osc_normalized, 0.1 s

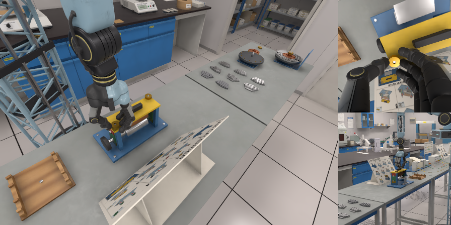R 483 -232 181, 1 0 -100, 83 56 1, 23, tips 0 -25 177, 30 16 178, 0 22 179, -30 15 178. Camera 700 -562 626, -8 70 -71, 97 21 9

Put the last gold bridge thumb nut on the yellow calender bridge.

[-0.002, 0.003, 0.001, 0.002, -0.008, -0.328, 0.89, 0.000, 0.000, 0.000, 0.000, 0.000, 0.000, 0.000, 0.000, 0.000, 0.000, 0.000, 0.000]
